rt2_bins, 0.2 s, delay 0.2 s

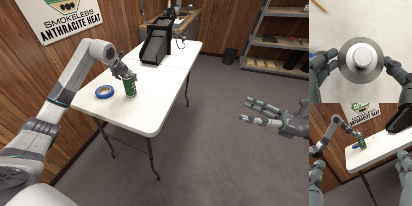R 538 -102 196, 22 97 -7, 92 -23 -31, 126, tips 0 -75 146, 12 74 147, -12 74 147. L 638 455 127, 52 4 -86, 8 -100 0, 79, tips 0 48 146, 12 -47 147, -12 -47 147. Camera 134 37 540, 64 33 -70, 42 -91 -5

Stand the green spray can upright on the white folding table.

0 128 128 128 128 128 128 0 128 128 128 128 128 128 128 128 128 128 128 128 128 128 128 94 128 128 128 128 128 128 128 128 128
